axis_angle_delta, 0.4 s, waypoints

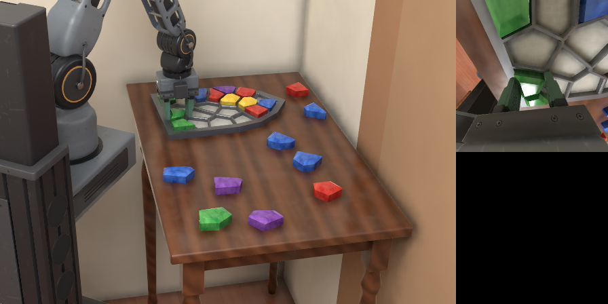R 390 -108 815, 1 -1 -100, 62 -78 1, 44. Base. Camera -1126 -833 1680, 81 31 -50, 38 -93 3

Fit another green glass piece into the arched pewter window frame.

position: 0.0 0.0 -0.5; gripper: 5.4
base: 0.0 0.0 0.0
